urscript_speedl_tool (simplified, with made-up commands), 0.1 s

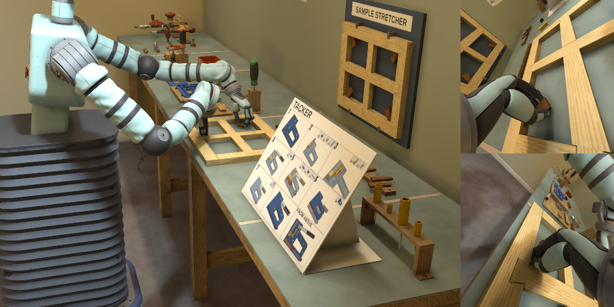R -93 678 1840, 0 100 0, -5 0 100, 0, tips 11 37 102, 19 43 105, 3 43 105. L 46 675 1967, 2 100 -4, -78 4 62, 16, tips 14 -24 104, 19 -53 105, 2 -52 105. Base. Camera 693, 0 37 93, 100 0 0

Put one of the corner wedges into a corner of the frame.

right: speedl(in_tool([-0.010, 0.007, 0.000, 0.00, 0.00, 0.00]), a=5)
right: rq_move(255)
right: set_thumb([0.000, 0.000, 0.000])
right: set_index([0.000, 0.000, 0.000])
right: set_middle([0.000, 0.000, 0.000])
left: speedl(in_tool([0.005, -0.003, 0.003, -0.01, 0.03, 0.02]), a=5)
left: rq_move(252)
left: set_thumb([-0.008, 0.105, 0.046])
left: set_index([0.005, -0.069, 0.030])
left: set_middle([-0.004, -0.027, 0.010])
set_base([0.000, 0.000, 0.00])
